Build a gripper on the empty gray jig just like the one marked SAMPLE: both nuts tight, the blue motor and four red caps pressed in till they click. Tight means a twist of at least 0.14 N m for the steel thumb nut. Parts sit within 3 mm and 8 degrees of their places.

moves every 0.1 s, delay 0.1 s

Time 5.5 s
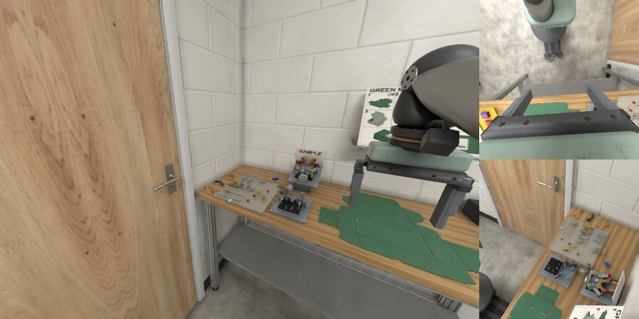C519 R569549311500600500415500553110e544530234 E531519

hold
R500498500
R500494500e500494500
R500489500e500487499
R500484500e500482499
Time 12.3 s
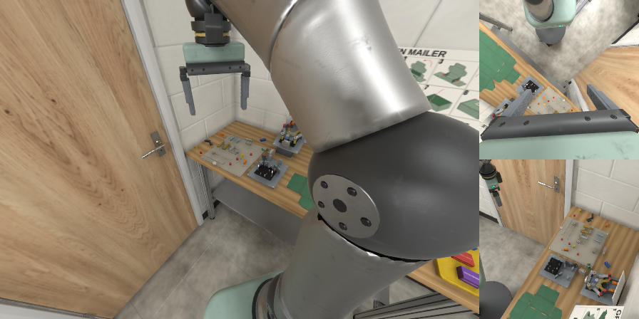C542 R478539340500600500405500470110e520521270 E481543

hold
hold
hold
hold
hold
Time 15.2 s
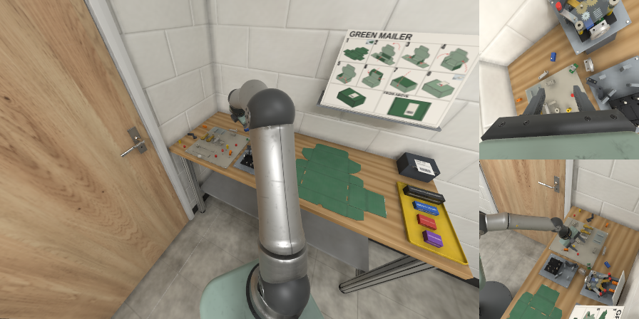C544 R503618447510579561569539439056e513542327 E479544

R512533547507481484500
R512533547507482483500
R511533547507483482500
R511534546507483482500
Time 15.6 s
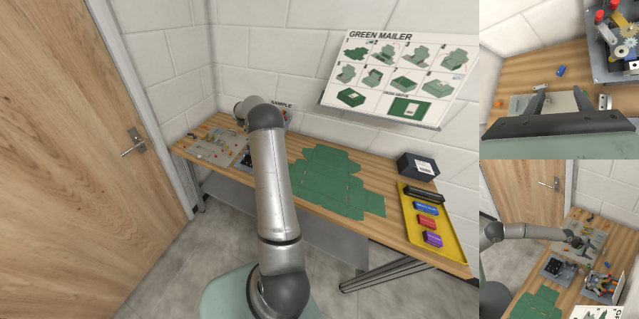C544 R509633467511571570591522464056e514559343 E479544

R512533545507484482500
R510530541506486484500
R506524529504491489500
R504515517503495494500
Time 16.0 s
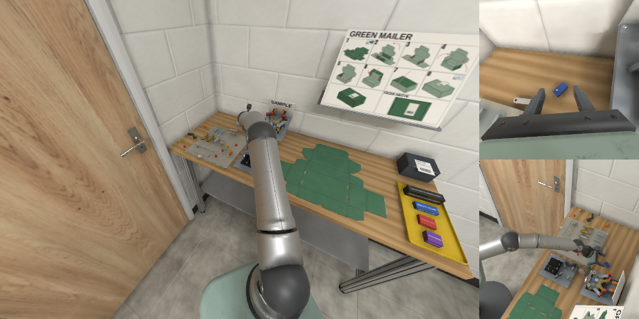C544 R513646484511563577599502484056e515578354 E479544

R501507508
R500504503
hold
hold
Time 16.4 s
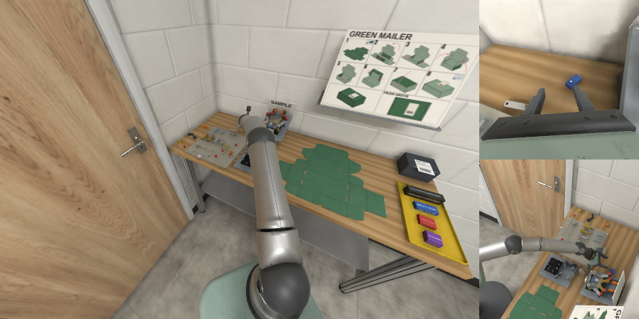C544 R514648486511562578599500486056e515581355 E479544

hold
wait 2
R502495500501503499500
R505491501502507498500
R509492502505516497500
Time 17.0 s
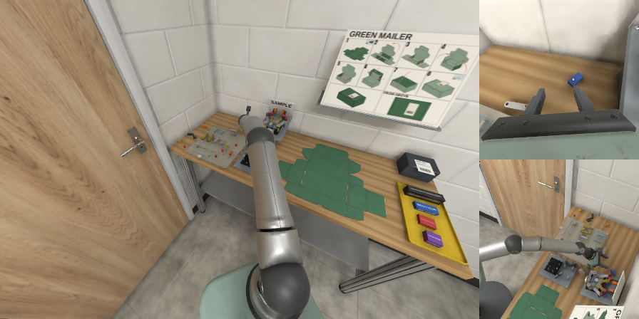C544 R514647486514561578598499483056e512581355 E479544

R513497503508524496500
R512498504512526494500
R514498504514524494500
R510501504512517495500
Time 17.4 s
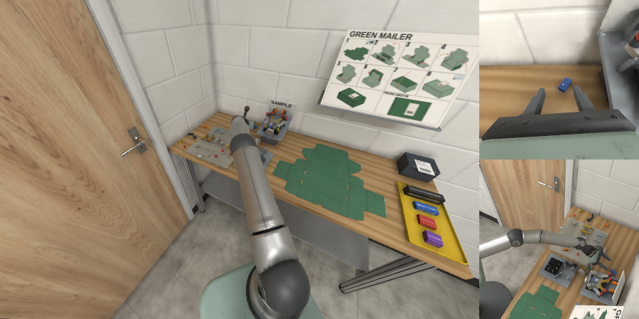C544 R520645487544548576587498451056e497594356 E479544

R506505504508510497500
R504505502
R502504501
hold
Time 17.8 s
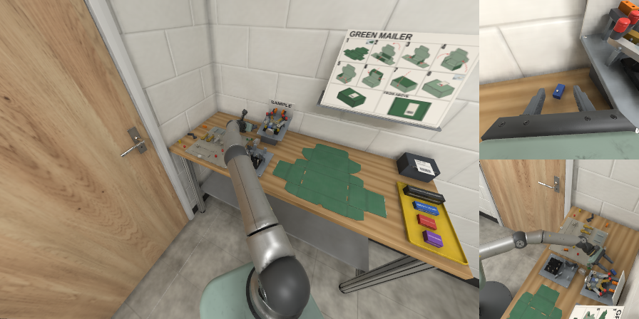C544 R522646488555539574580500440056e496602357 E479544

hold
hold
hold
hold
R502501503500498500500
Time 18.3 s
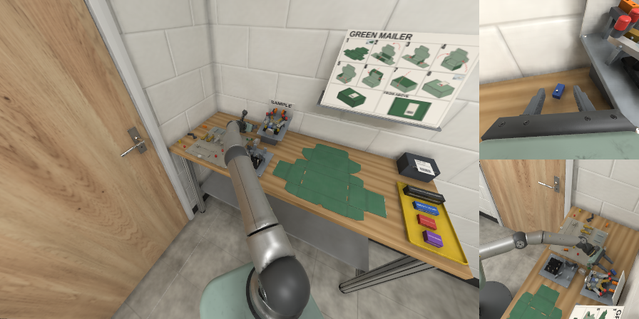C544 R522647489555539574580500440056e496603357 E479544

R504504507499495500500
R506507511498491501500
R507509514498488501500
R508512514499490501500
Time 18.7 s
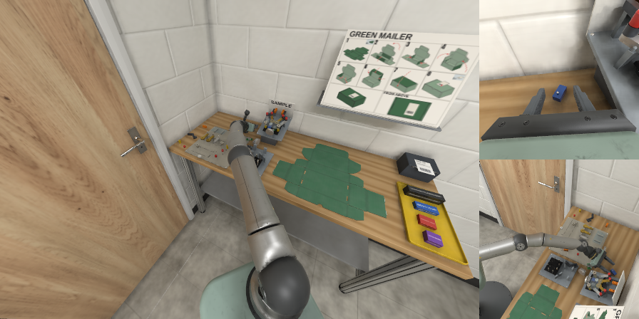C544 R525650493545541579587500450056e501603359 E479544

R506516512499493501500
R503515509
R503510505
hold
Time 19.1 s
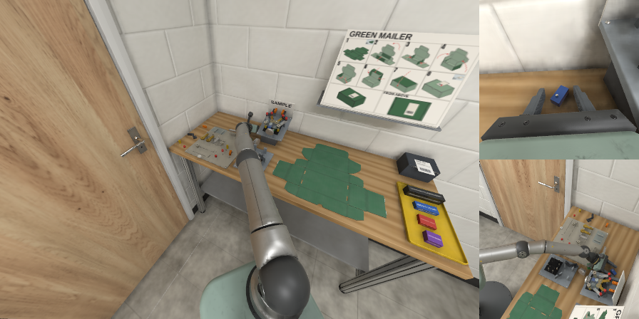C544 R527655497540543581590500456056e508611361 E479544

R500502501
hold
hold
R501501500500500500460
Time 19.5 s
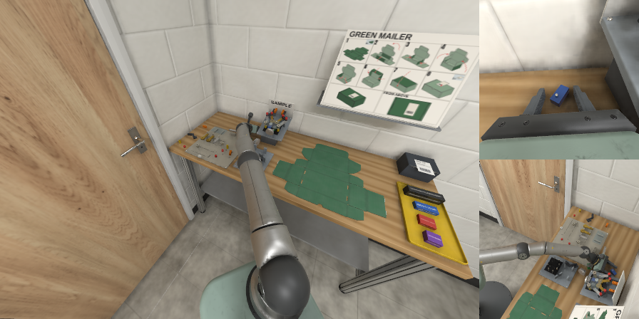C544 R527656497540542581590500456056e508612361 E479544

R501501500500500500460
R500501500500500500460
R500501500500500500480
R500501500
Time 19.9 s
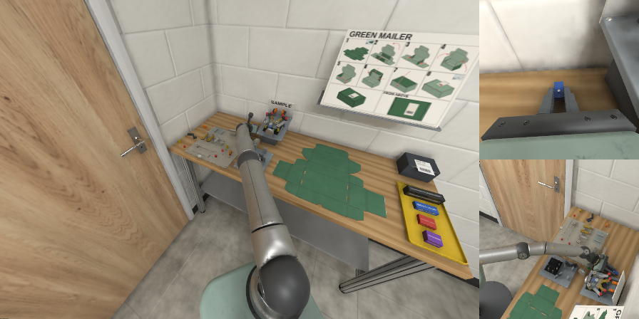C544 R527656497540542581590500456019e508612361 E479544

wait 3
R500493500
R498485498
R492476488500501500500
R486473476500502500500
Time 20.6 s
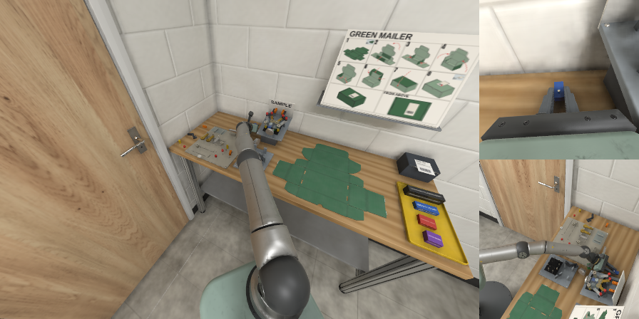C544 R526651496540542581590500456019e504603359 E479544

R481476464499503500500
R478485456499504500500
R475491452499505500500
R474496451499505500500
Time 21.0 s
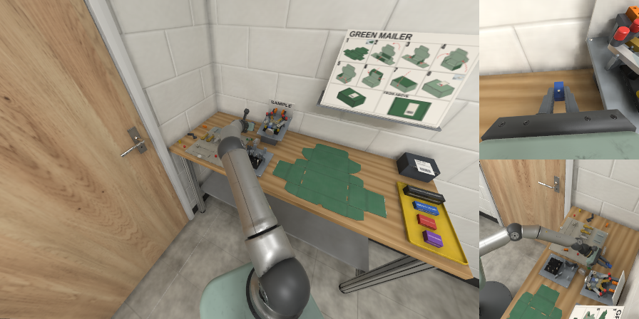C544 R517643480543543580588500452019e483583347 E479544

R475499451500505500500
R475500451500505500500e455489462
R474500450500505499500e460490461
R474500451500505499500e466489461
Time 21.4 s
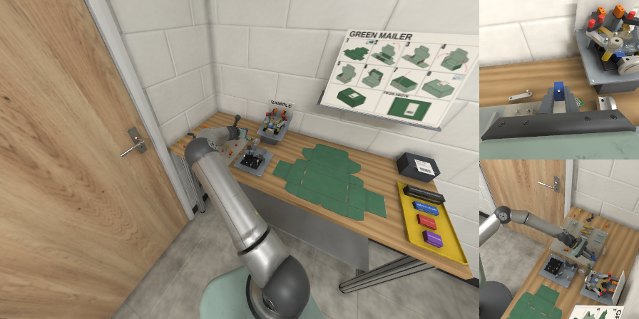C544 R506642458548543577585501447019e463577331 E479544

R474501451499505500500e471489462
R474501451499505500500e475490461
R473500451500505499500e478490461
R473501451500504499500
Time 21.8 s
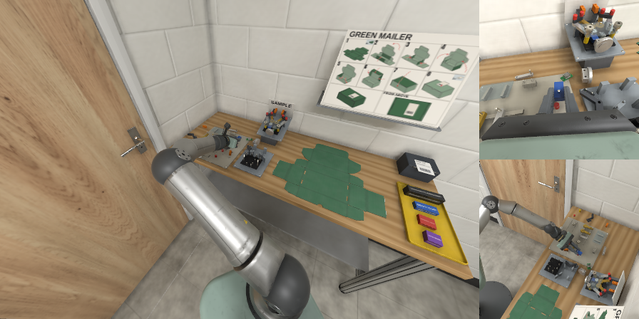C544 R494642437553543573581500441019e451572314 E479544

R474504452500504499500
R474507452500505499500
R475515456500505500500
R479523462500504500500
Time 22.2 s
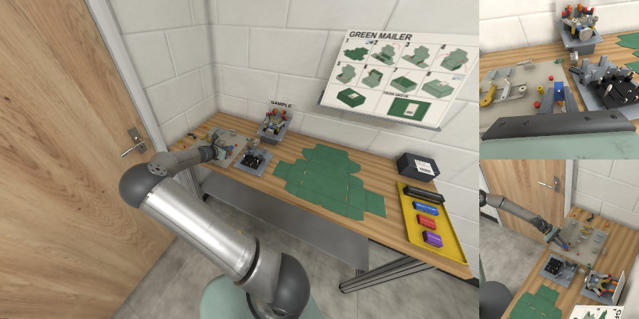C544 R482644416557543570577500437019e444570298 E479544

R487525477
R494521490
R499512498
R499504500
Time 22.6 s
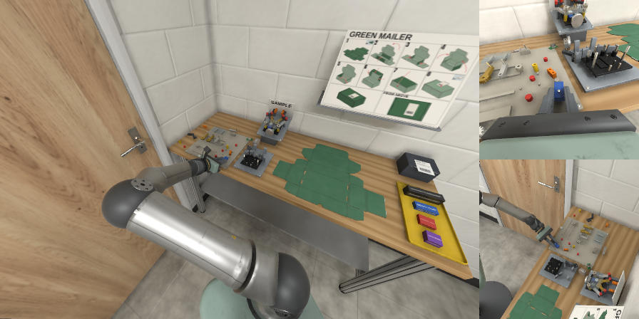C544 R478654407559543568576500435019e440575295 E479544

hold
hold
R500501500500500500510
R500501500500500500508
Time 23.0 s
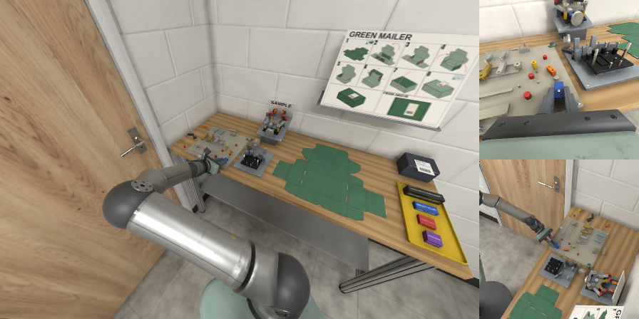C544 R478654408560542568575500434029e440575295 E479544

hold
hold
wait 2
R499494500
R500487501498500502506
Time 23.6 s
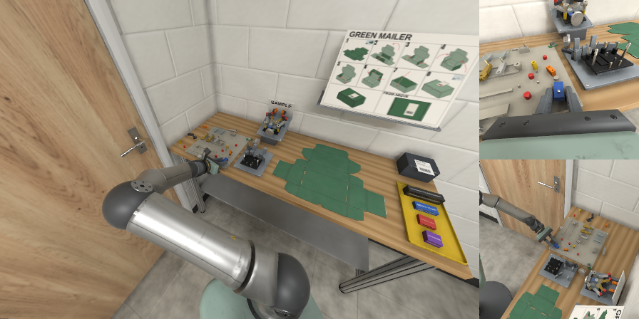C544 R478654407559542568575500434027e440574294 E479544

R501486501488500510500e531457515
R502491501478501518500e559437532
R502492500472501523500e575437541
R501493499469500526500e575453540
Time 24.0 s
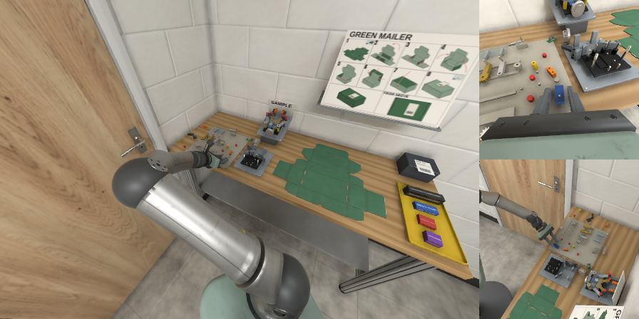C544 R478649408550566556575499434033e462552305 E479544

R499493499469500527500e567472538
R498494499471500526500e560487538
R497496499477500521500
R498501499485500514500
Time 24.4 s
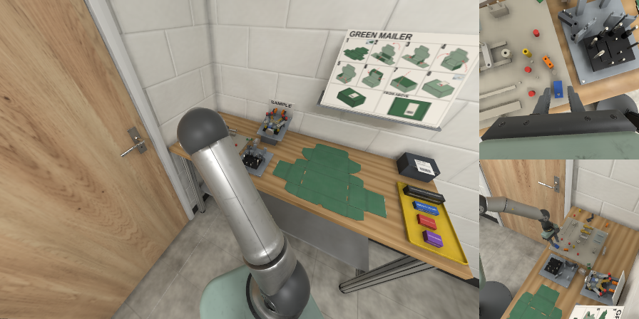C544 R478646407519596520575499433033e487545320 E479544

R498505499492500507500
R500504500
R500502500
hold
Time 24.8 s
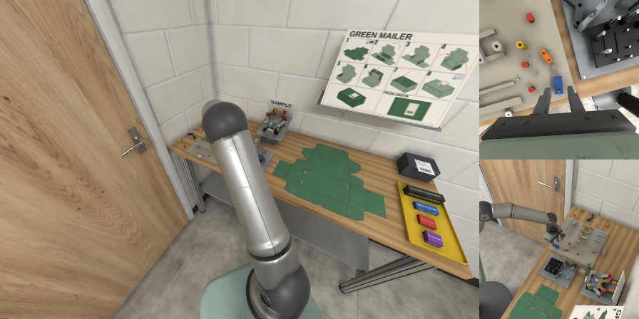C544 R477647407510599510575500433033e490546323 E479544

hold
hold
hold
R500507501
R500514501
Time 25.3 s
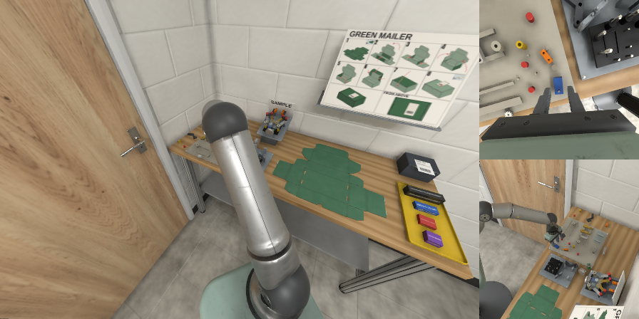C544 R477648407510599510575500433033e489546324 E479544

R500517501
R501515501
R501509501
hold
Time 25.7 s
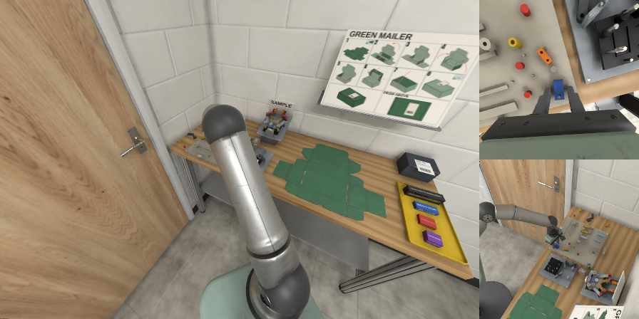C544 R478654407510599510575500433033e489549326 E479544

hold
R500500500500500500467
hold
hold
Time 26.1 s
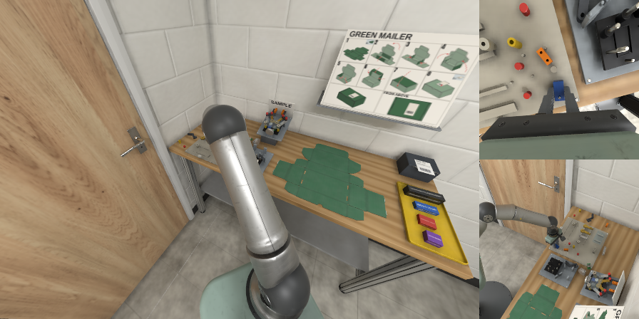C544 R478654407510599510575500433019e489549326 E479544

hold
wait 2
R500492500
R501481500500503501500
R505467499500513502500
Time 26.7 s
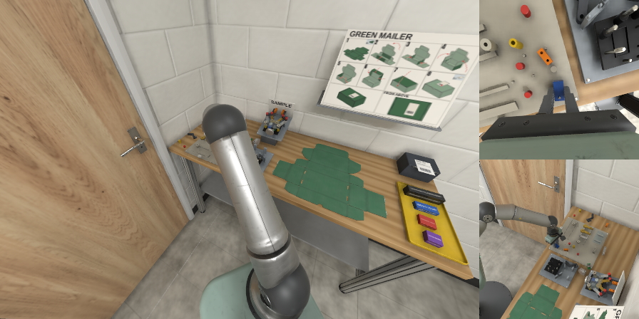C544 R478650407509599510573500432019e490547325 E479544

R510459499500524504500
R514465499500534505500e503490489
R518476499500542505500
R518486499499544505500
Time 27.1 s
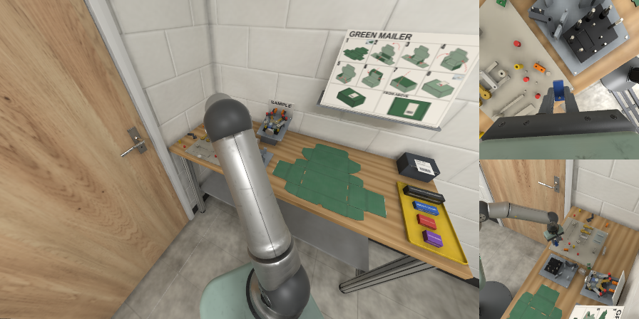C544 R484636407506600507532504405019e492543320 E479544

R519490499498544505500
R518495499498545504500
R518497499498545503500
R518499499498545502500e495504503
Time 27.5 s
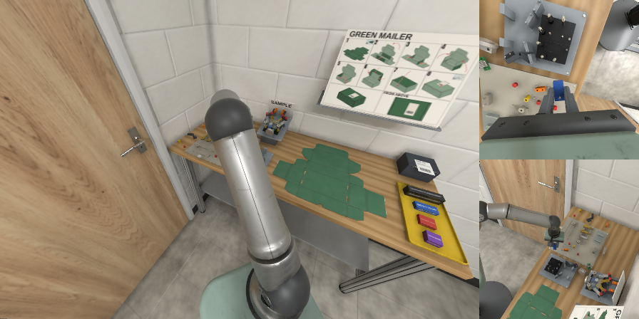C544 R492633406503600501465502406019e492543321 E479544

R518500499497545502500e495505504
R517500498497544502500e497505505
R519500499496544501500e498506506
R518500498496544500500e498507507
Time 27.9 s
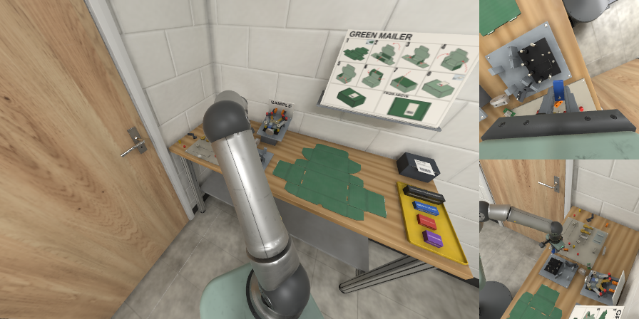C544 R500633406499600496414497450019e490545323 E479544

R518501499496545500500e498507507
R518504498495545500500e497509509
R518509499495544499500
R517519499495541498500
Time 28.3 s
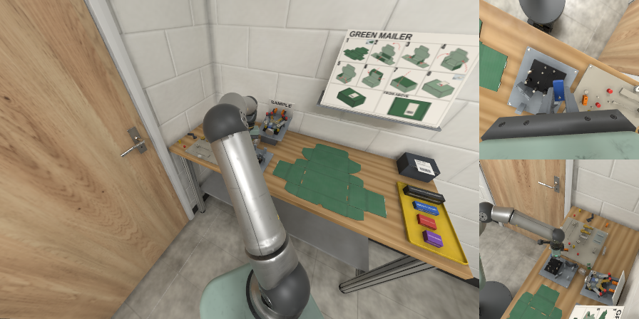C544 R508635405495599491401496516019e489549327 E479544

R515528499495536498500
R509527499497522499500
R504520500499509500500
R501510500
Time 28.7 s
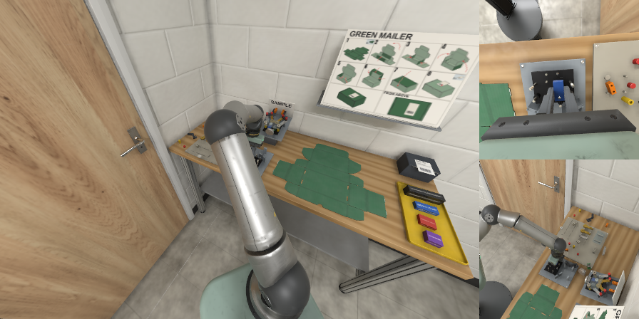C544 R512645404493599488413500550019e489554332 E479544

R500505500
hold
hold
hold
hold
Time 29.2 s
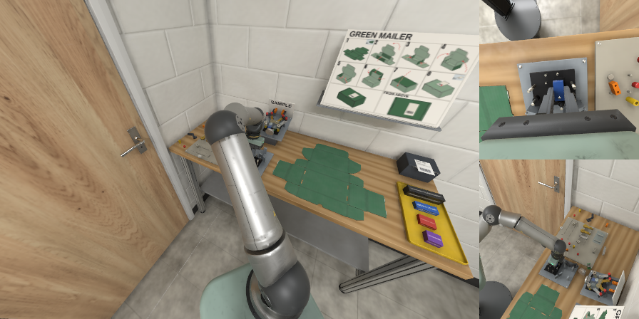C544 R512647404493599488413499550019e489555332 E479544

hold
R499502500
R498503500
R499505500
R500505500
R500504500
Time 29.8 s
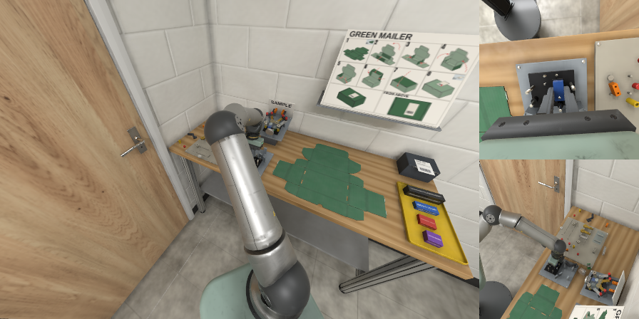C544 R512648404493599488413499550019e488555333 E479544

hold
hold
R500505500
R500507501
R500510501
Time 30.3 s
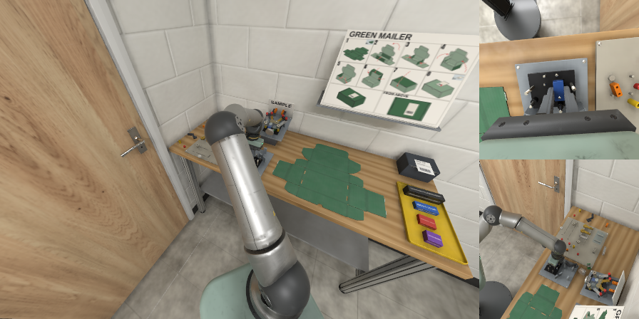C544 R512648405492599487413500549019e488556333 E479544

R500513500
hold
hold
hold
